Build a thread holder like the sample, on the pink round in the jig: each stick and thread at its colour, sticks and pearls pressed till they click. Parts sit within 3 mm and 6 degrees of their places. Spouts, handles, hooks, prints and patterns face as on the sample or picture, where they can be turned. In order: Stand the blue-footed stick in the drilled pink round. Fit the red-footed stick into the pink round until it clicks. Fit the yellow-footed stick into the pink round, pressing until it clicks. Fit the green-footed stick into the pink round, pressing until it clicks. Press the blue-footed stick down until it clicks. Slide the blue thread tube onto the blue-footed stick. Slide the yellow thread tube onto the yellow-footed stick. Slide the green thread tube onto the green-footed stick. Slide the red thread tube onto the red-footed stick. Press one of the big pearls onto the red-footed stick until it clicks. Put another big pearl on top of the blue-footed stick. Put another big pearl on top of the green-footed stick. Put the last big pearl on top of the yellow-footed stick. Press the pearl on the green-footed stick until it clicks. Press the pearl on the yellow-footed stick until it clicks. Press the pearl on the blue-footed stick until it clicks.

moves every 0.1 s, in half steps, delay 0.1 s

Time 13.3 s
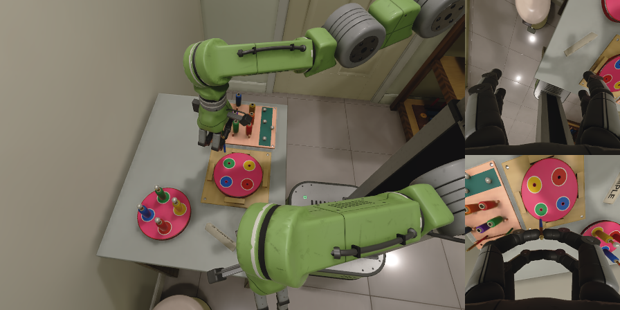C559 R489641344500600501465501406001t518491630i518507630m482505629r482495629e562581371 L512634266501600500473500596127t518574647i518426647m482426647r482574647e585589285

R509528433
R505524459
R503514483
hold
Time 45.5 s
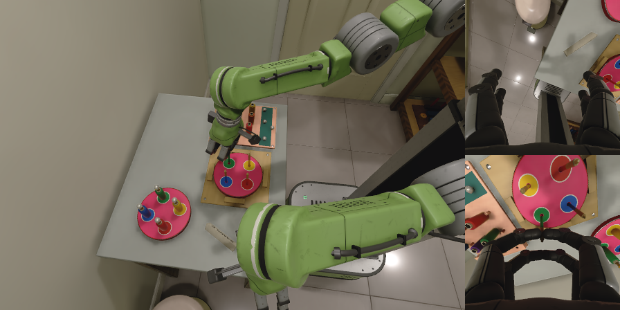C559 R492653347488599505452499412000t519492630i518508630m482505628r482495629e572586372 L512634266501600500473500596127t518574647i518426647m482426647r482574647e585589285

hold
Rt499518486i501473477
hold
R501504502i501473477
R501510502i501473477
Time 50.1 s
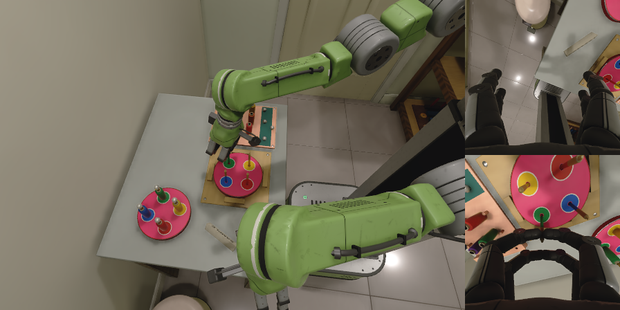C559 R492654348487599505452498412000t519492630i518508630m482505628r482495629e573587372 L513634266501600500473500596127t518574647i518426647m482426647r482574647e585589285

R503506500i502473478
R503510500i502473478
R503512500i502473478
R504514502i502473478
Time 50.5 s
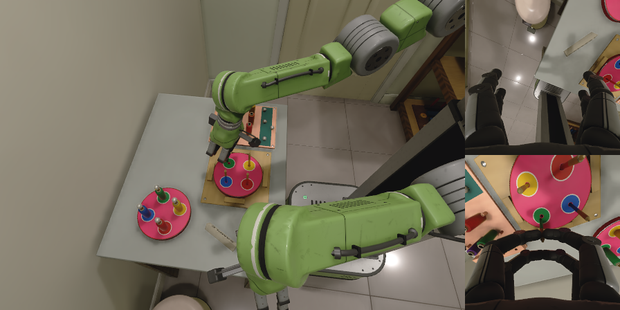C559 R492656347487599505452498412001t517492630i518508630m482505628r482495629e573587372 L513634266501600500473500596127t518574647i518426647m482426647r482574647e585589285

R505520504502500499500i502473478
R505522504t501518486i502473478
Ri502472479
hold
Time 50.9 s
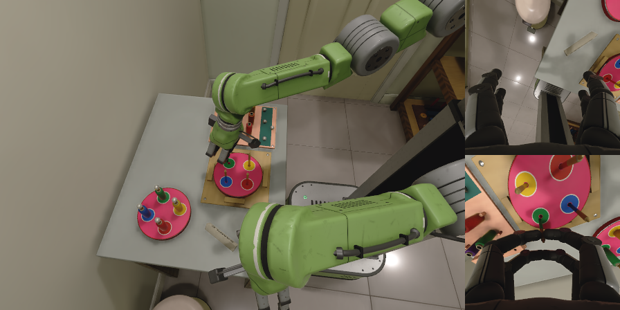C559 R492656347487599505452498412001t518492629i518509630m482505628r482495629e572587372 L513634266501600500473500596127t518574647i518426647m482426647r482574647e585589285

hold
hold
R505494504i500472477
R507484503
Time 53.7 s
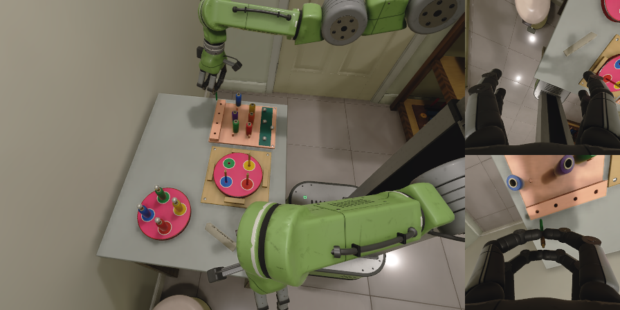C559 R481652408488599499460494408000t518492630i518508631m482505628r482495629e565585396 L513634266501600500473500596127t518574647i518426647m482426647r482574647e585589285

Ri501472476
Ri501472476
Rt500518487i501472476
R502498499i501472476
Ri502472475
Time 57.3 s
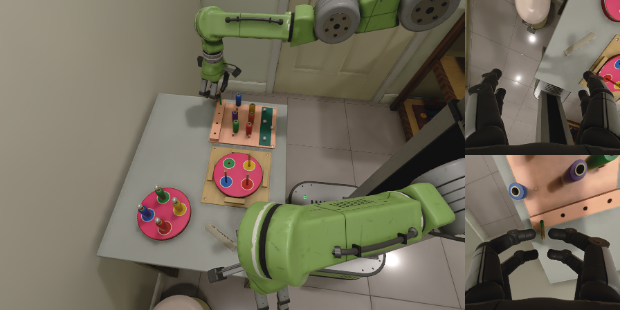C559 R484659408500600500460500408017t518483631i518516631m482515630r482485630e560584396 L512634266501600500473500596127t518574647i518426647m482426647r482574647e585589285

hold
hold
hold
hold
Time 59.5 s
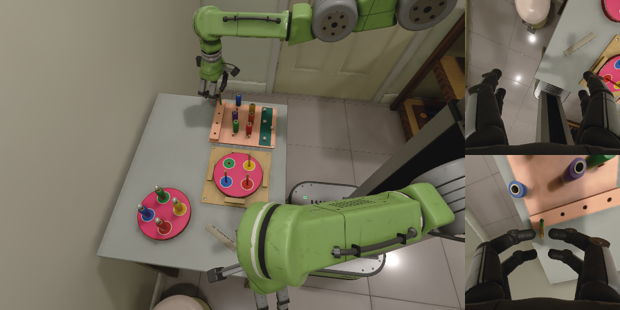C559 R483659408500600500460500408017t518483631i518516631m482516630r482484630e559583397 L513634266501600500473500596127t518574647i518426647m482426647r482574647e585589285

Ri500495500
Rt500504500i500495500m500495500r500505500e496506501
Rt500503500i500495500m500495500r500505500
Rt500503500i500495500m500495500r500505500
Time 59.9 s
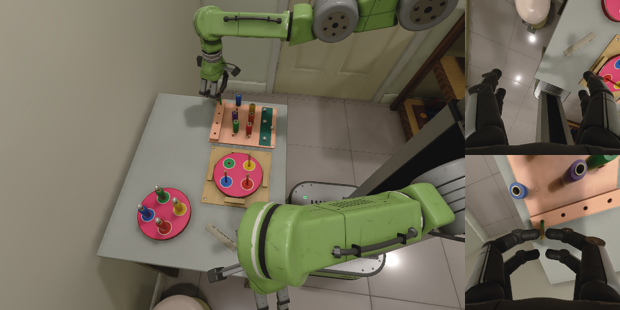C559 R484659409500600500460500408005t518490631i518511631m482511631r482489630e559583397 L513634266501600500473500596127t518574647i518426647m482426647r482574647e585589285

Rt500499500i500499500m500495500r500505500
R502496499i500500499m500496500r500505500
R502478499t500507495i500488493m500490494r500509494
R504458495t500515490i500478485m500481485r500519485
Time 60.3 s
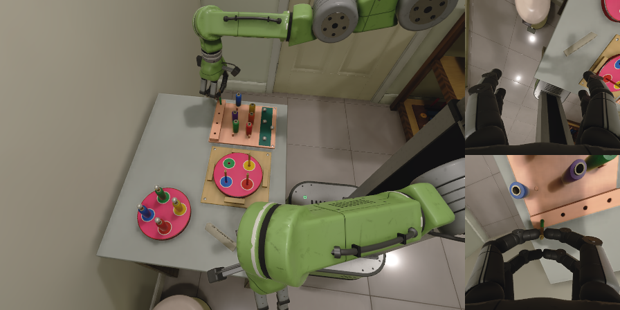C559 R484659408500600500460500408004t518489631i518510631m482507631r482493631e559583396 L513634266501600500473500596127t518574647i518426647m482426647r482574647e585589285

R506450464500498500500t500519486i500473478m500475477r500525477
R512456430m500476479r500524480e514498471
R515470404500498500500t500519486i500472478m500475479
R517484392500498500500r500524480
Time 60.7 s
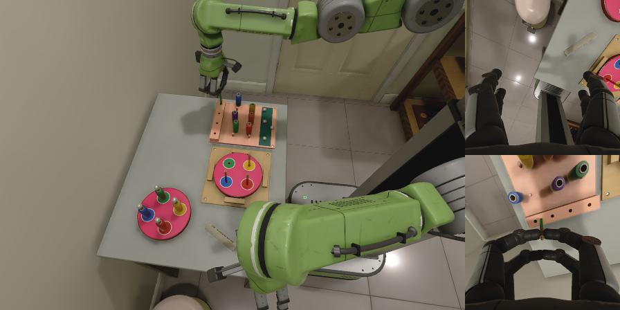C559 R485649399499600500461500408001t519491630i518508630m482505629r482495629e563582391 L513634266501600500473500596127t518574647i518426647m482426647r482574647e585589285

R518494387i500472477
R518496387498496501500
R519498388
R518496391
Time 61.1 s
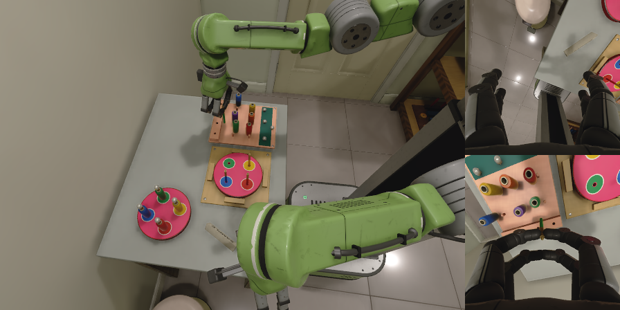C559 R488648374499600501463500407000t519492630i518508631m482505629r482495629e566583382 L513634266501600500473500596127t518574647i518426647m482426647r482574647e585589285

R517498392500498500500
R516496398498496501500
R514498419
R511498446498498501500
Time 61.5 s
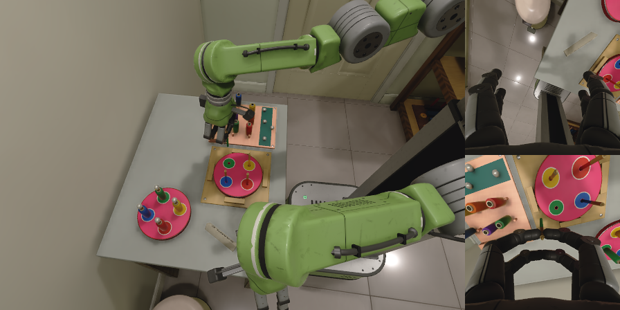C559 R491648354498600501464500407000t519492630i518508631m482505629r482495629e567581375 L513634266501600500473500596127t518574647i518426647m482426647r482574647e585589285

R506498474
hold
hold
R502498503
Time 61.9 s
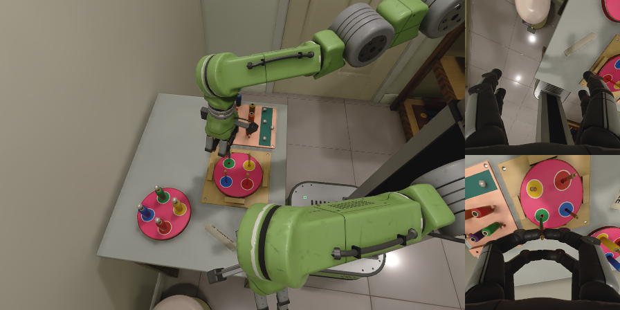C559 R492647347498600500465500406000t519492630i518508631m482505629r482495629e567581372 L513634266501600500473500596127t518574647i518426647m482426647r482574647e585589285

hold
hold
hold
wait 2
R502514503497500502500
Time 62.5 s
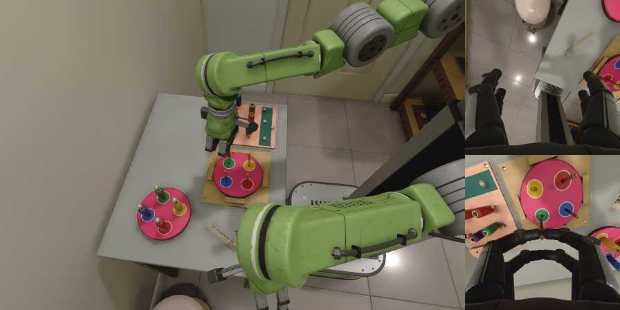C559 R492647347498600500465499406000t519492630i518508631m482505629r482495629e567581372 L513634266501600500473500596127t518574647i518426647m482426647r482574647e585589285

R502528503495500503500
R502534503
R500528500497500502500
R501522502
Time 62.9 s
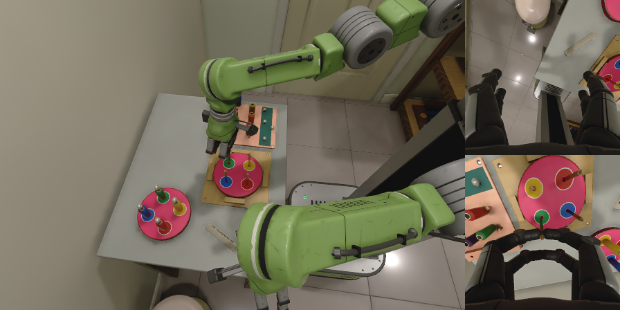C559 R492653347497600498465497406000t519492630i518508631m482505629r482495629e567584373 L513634266501600500473500596127t518574647i518426647m482426647r482574647e585589285

R501516502
R501512502
R503512500
R504514502
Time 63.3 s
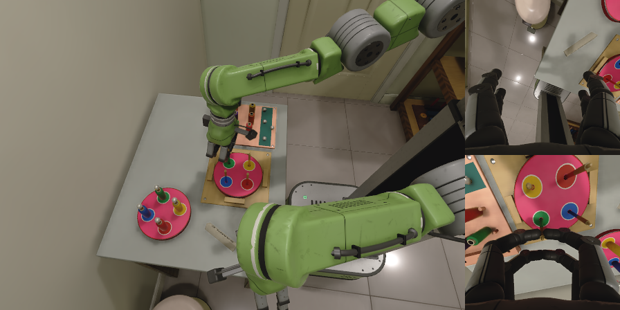C559 R492656347496600497465496406000t519492630i518508631m482505629r482495629e567585373 L513634266501600500473500596127t518574647i518426647m482426647r482574647e585589285

R507518503
R507522503
R505524504
hold
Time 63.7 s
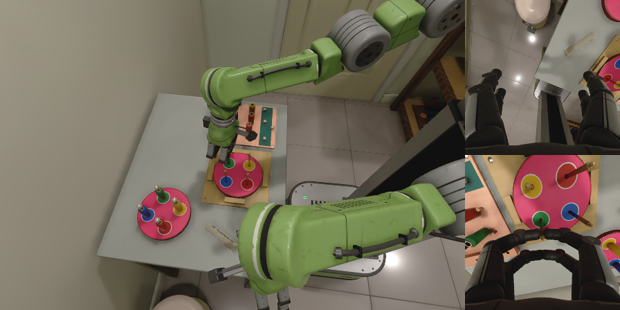C559 R492658347496600497465495406001t519492630i518508630m482505629r482495629e567585373 L513634266501600500473500596127t518574647i518426647m482426647r482574647e585589285

R508522504
hold
hold
R507510503t500514491i500477485m500480486r500520486
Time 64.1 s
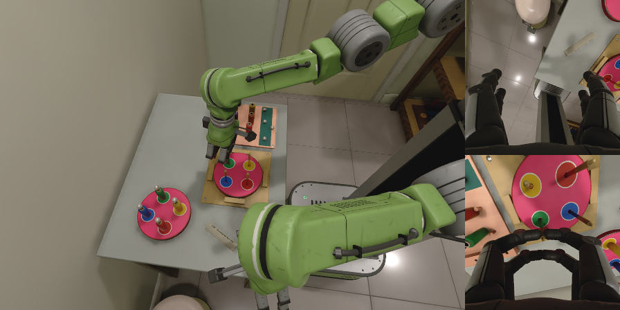C559 R491658347496600496465495406001t519492629i518509630m482505629r482495629e566585373 L513634266501600500473500596127t518574647i518426647m482426647r482574647e585589285

R504500502t500505497i500491496m500492496r500508496
Rt500499500i500499500m500499500r500500501
R503500500i500501500m500501500r500499500
Rt500498500i500502500m500501499r500498499
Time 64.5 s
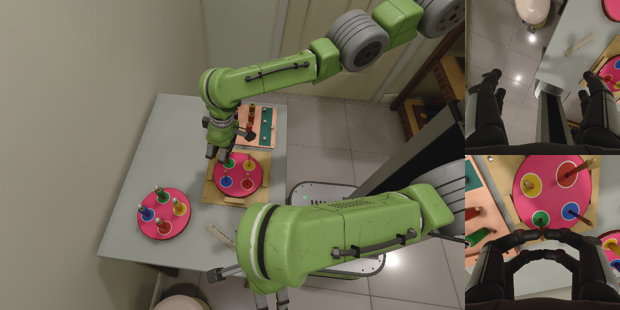C559 R491658347497600497465496406002t519491630i518509630m482506630r482494630e566585373 L512634266501600500473500596127t518574647i518426647m482426647r482574647e585589285

R504498502t500498500i500502500m500502499r500498499
R504492502502500499500t500494500i500506500m500507500r500494500
R504484502505500497500t500493501i500507500m500509501r500492501
R503482500504500495500t500496501i500505500
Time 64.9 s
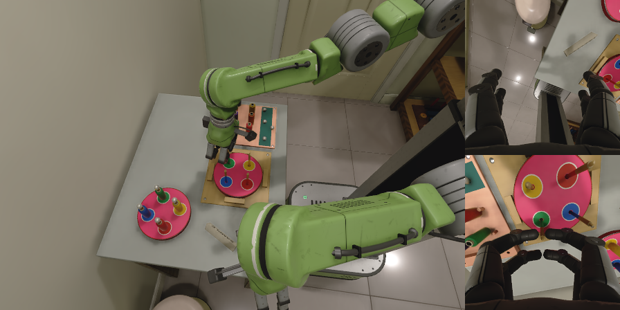C559 R492656347498600499465498406013t519485630i518514630m482512630r482488630e566584372 L513634266501600500473500596127t518574647i518426647m482426647r482574647e585589285

R503484500504500495500
Rm500502500
hold
R504498502r500499500
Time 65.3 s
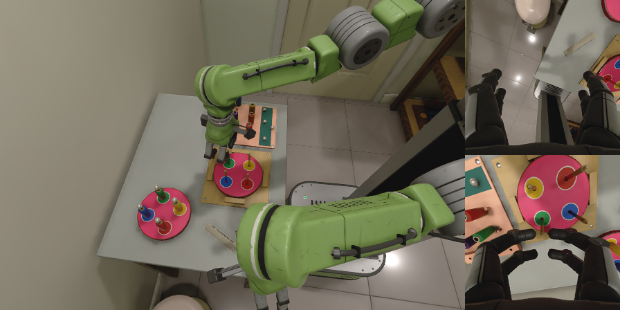C559 R492655347500600500465500406017t519483631i518516631m482516631r482484630e565582372 L512634266501600500473500596127t518574647i518426647m482426647r482574647e585589285

hold
hold
R501500502
R500500503
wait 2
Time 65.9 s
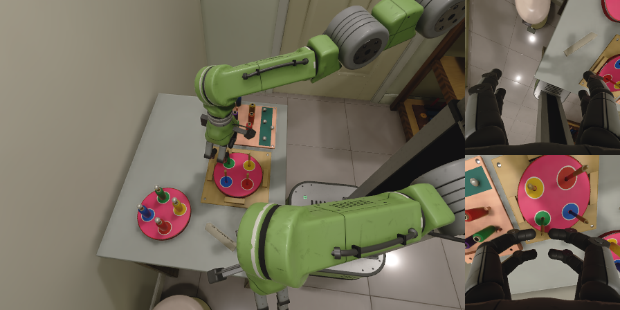C559 R492655347500600500465500406017t519484631i518516631m482516630r482483630e565582372 L513634266501600500473500596127t518574647i518426647m482426647r482574647e585589285

hold
R501498502497500500500t500505500i500495500m500495500r500505500
hold
Rt500505500i500495500m500495500r500505500
Rt500503500i500495500m500495500r500505500
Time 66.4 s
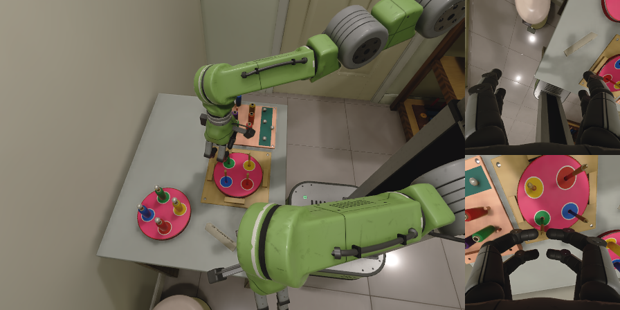C559 R492654347500600499465499406009t519488631i518513631m482512631r482487630e564582372 L513634266501600500473500596127t518574647i518426647m482426647r482574647e585589285

Rt500503500i500495500m500495500r500505500
Rt500503500i500495500m500495500r500505500
Rt500504500i500495500m500495500r500505500
Rt500502498i500495497m500496497r500504497
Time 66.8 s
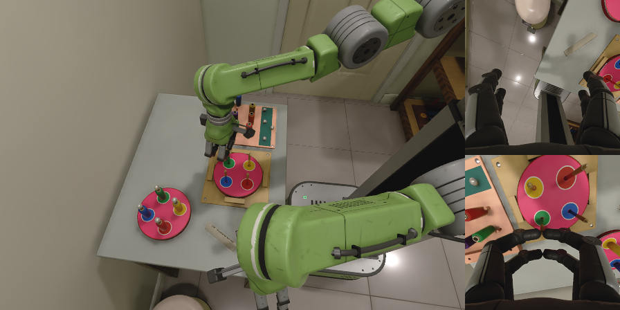C559 R492654347500600499465499406001t519491631i518508631m482507631r482493631e564582372 L513634266501600500473500596127t518574647i518426647m482426647r482574647e585589285

Rt500502497i500494496m500496497r500504497
hold
Rt500505497i500493496m500494497r500506497
Rm500493497
Rt500506497i500492496m500493496r500507496
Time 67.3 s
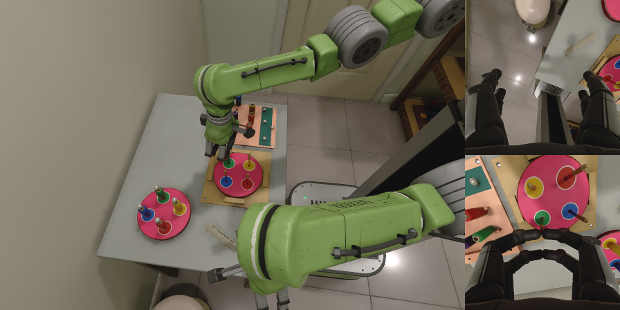C559 R492654347500600499465499406001t519491630i518507630m482506630r482494630e564582372 L513634266501600500473500596127t518574647i518426647m482426647r482574647e585589285

Rt500507497i500491495m500492496r500508496
R503500500i500490494m500491495r500509495
R503506500
R506514501t500508496i500488493m500490494r500510494
R507520503t500508495i500487492m500489493r500511493
R510526503
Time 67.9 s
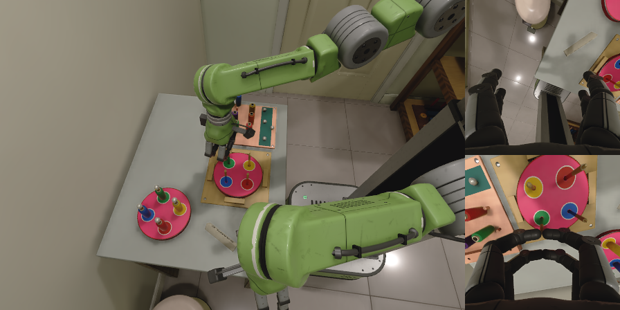C559 R492654347500600499465499406001t519491630i518508630m482505630r482494630e564582372 L513634266501600500473500596127t518574647i518426647m482426647r482574647e585589285

R510532503t500508496i500485492m500488492r500513492
R510536503t500509496i500484492m500487492
Rt500510496m500486491r500514491
Ri500483491
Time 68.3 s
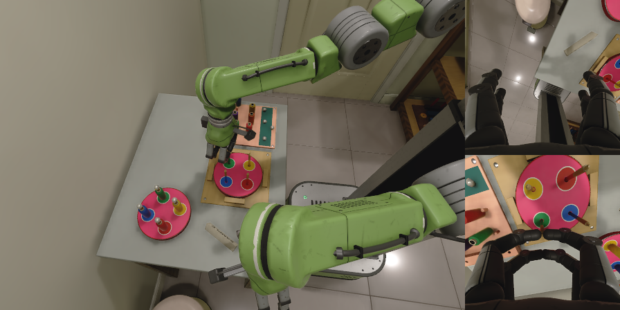C559 R493658347501600499465499406001t519492629i518509630m482506630r482494630e564583372 L513634266501600500473500596127t518574647i518426647m482426647r482574647e585589285

R502508503t500510495i500482490m500485490r500515490
Rt500511494i500481488m500484489r500516489
Rt500508496i500485492m500487492r500513492
R504504502t500503499i500494498m500496498r500504498
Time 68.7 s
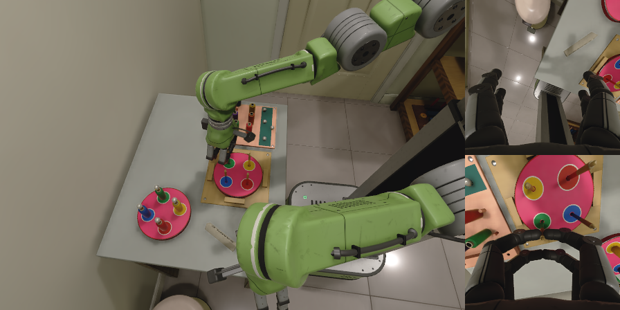C559 R492659347500600499465499406001t519492629i518509630m482505630r482495629e564583372 L513634266501600500473500596127t518574647i518426647m482426647r482574647e585589285

R501500502t500499500i500500501m500501500r500499500
R500498500t500498500i500501500m500502500r500498500
Rt500498500i500502500m500502500r500498500
R503500500t500498500i500503500m500502500r500498500
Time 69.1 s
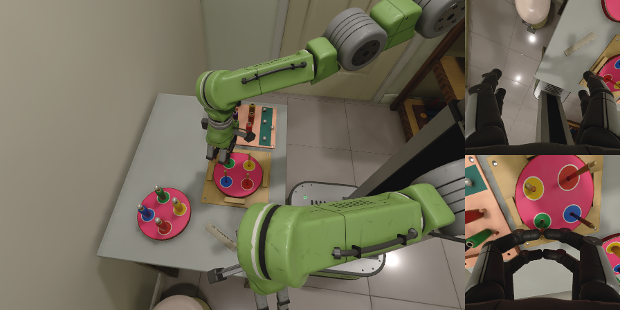C559 R492658347501600499465499406003t519490629i518509631m482507630r482493630e564583372 L513634266501600500473500596127t518574647i518426647m482426647r482574647e585589285

R503496500t500494501i500506500m500507500r500493500
R503476500t500493501i500506500m500508500r500492500
R501458502t500496501m500507500
R502452503
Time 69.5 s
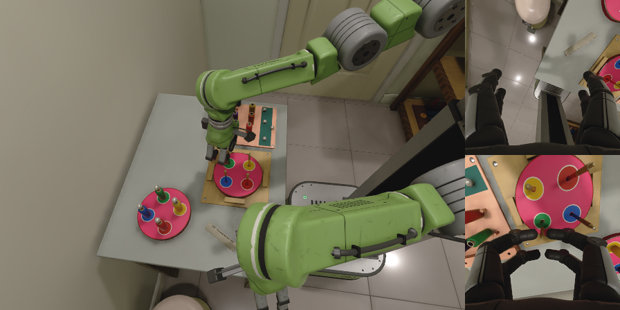C559 R492655347500600499465499406015t519484630i518515630m482514630r482486630e565582372 L512634266501600500473500596127t518574647i518426647m482426647r482574647e585589285

R502456503
R503474500
R501490502
hold
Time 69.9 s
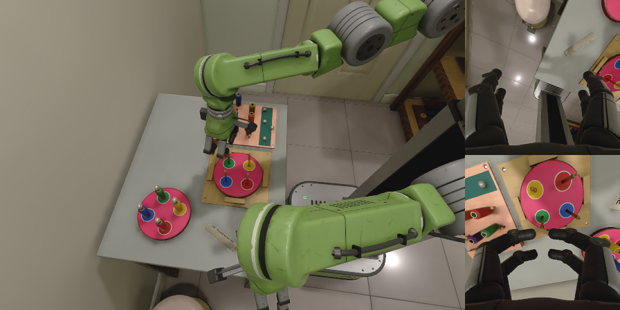C559 R492648347500600499465499406017t519484630i518517630m482516630r482484630e565580372 L513634266501600500473500596127t518574647i518426647m482426647r482574647e585589285

hold
R501492484
R498484467
R495486452
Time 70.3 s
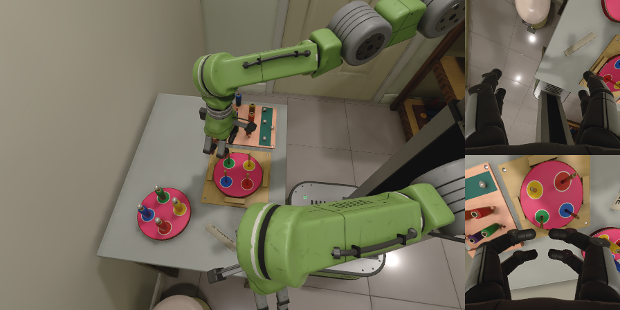C559 R492648346500600499465499406017t519484630i518517630m482516630r482484630e565580372 L512634266501600500473500596127t518574647i518426647m482426647r482574647e585589285

R495496445
R496506446
R496514456
R499522474501500502500
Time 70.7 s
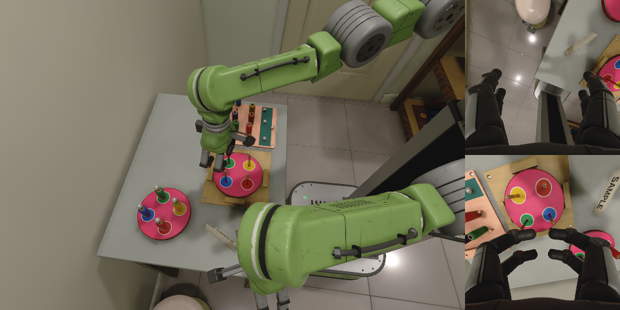C559 R491647335500600499465500406017t519484630i518517630m482516630r482484630e561576366 L513634266501600500473500596127t518574647i518426647m482426647r482574647e585589285

R501530492
R503532500500500500500
R502526503
R502516503
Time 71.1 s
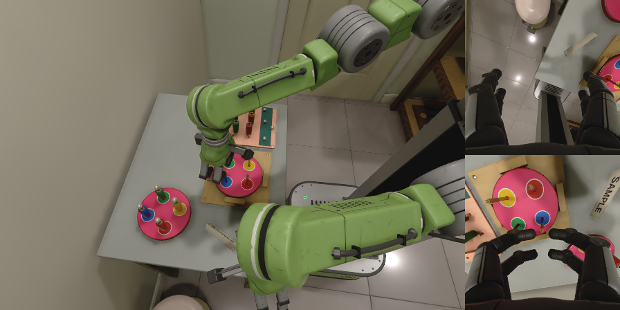C559 R490653331501600500465500406017t519484630i518517630m482516630r482484630e559577363 L513634266501600500473500596127t518574647i518426647m482426647r482574647e585589285

hold
hold
hold
R501496502t500504500i500497500m500498500r500502500
Rt500506500i500495500m500495500r500504500
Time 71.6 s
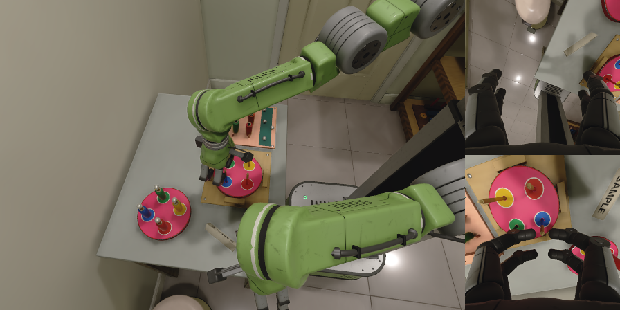C559 R490655331500600500465500406017t519484631i518517630m482516630r482484630e559578363 L513634266501600500473500596127t518574647i518426647m482426647r482574647e585589285

R501496502
Rt500504500i500495500m500495500r500504500
Rt500503500i500495500m500495500r500504500
Rt500503500i500495500m500495500r500504500
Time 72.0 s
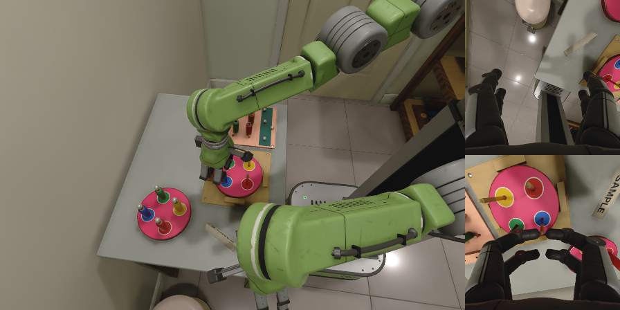C559 R490655331500600500465500406006t519490631i518512630m482511630r482488630e559577363 L513634266501600500473500596127t518574647i518426647m482426647r482574647e585589285

Rt500503500i500495500m500495500r500504500
Rt500499500i500499500m500496500r500504501
Rm500497500r500504500
Rt500504497i500494496m500495497r500504497
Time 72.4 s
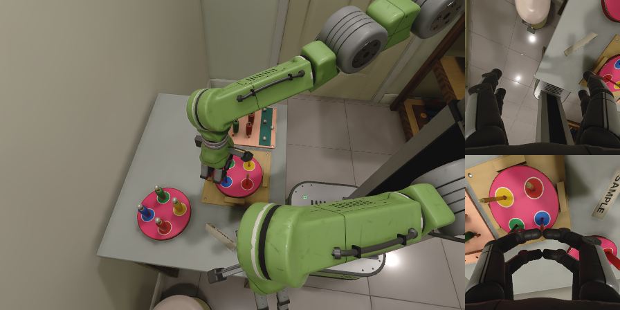C559 R490655331500600500465500406001t519491631i518508631m482506631r482492631e559577363 L513634266501600500473500596127t518574647i518426647m482426647r482574647e585589285

Rt500512493i500483489m500485489r500515489
Rt500517487i500475480m500476479r500523480
Rt500519485i500472476m500475478r500525479
Ri500471476m500475479
R503500500
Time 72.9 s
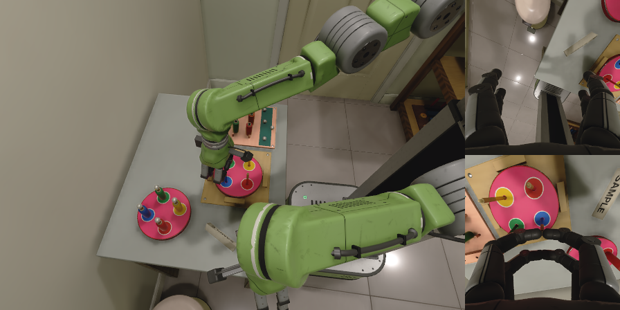C559 R490655331500600500465500406000t519492631i518508631m482504629r482494629e559577363 L513634266501600500473500596127t518574647i518426647m482426647r482574647e585589285

R504506502t499519485
R505512504
R506520505
R506524505500500500500
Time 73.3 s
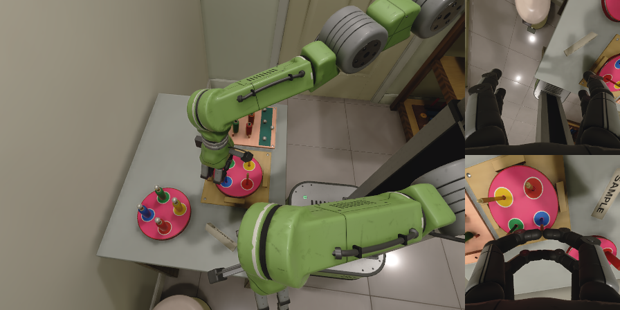C559 R490655331500600500465500406000t518492630i518508631m482504629r482494629e558578363 L513634266501600500473500596127t518574647i518426647m482426647r482574647e585589285

R506524505
hold
hold
R505510504t500510494i500483490m500486491r500514492
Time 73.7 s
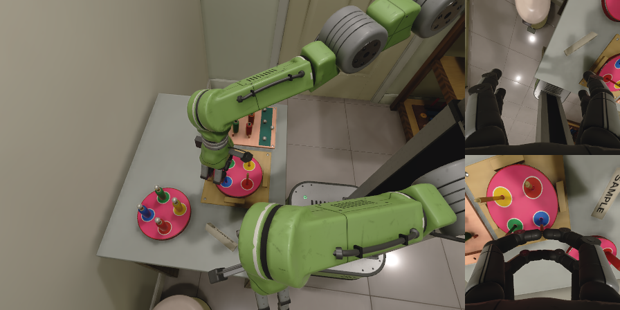C559 R490656331500600499465499406001t518492630i518509631m482504629r482494629e558578363 L513634266501600500473500596127t518574647i518426647m482426647r482574647e585589285

R504500502t500500501i500499500m500499500r500501500
R503498500t500499500i500501500m500501500r500499500
Rt500498500i500502500r500499500
Rt500497499i500503500m500501499r500499499
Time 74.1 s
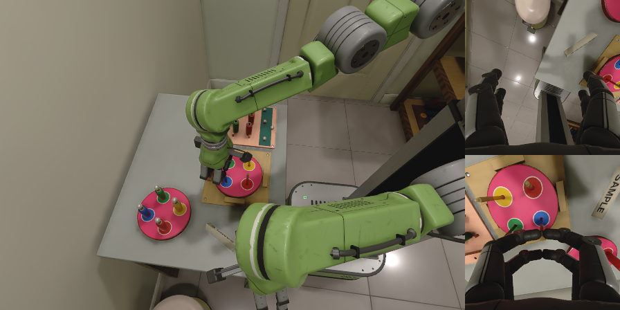C559 R489655331501600500465500406002t518491631i518509631m482506630r482492630e558577363 L512634266501600500473500596127t518574647i518426647m482426647r482574647e585589285

R504496502t500497499i500503500m500502499r500498499
R504484502t500495500i500506500m500508500r500494500
R505474504m500508501r500493501
R505472504m500507501
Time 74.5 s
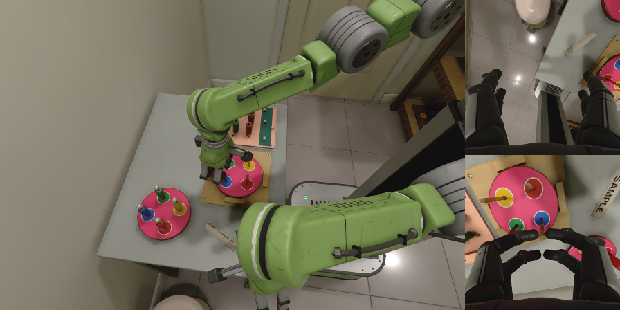C559 R490653331500600500465500406011t518486630i518513631m482510629r482489629e559577363 L513634266501600500473500596127t518574647i518426647m482426647r482574647e585589285

R505476504r500497501
R504484502
hold
R502498503
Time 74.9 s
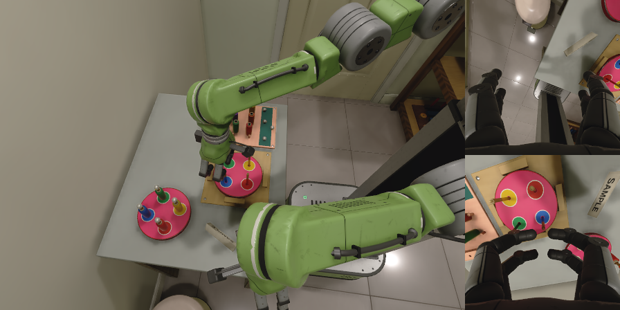C559 R490650331500600500465500406015t518485630i518516631m482515630r482485630e560576364 L513634266501600500473500596127t518574647i518426647m482426647r482574647e585589285

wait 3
Rt500498503i500502502m500503503r500497503
Rt500486511i500514511m500514512r500485512
Rt500465518i500535518m500535518r500464518
Rt500454513i500548513m500547513r500453513
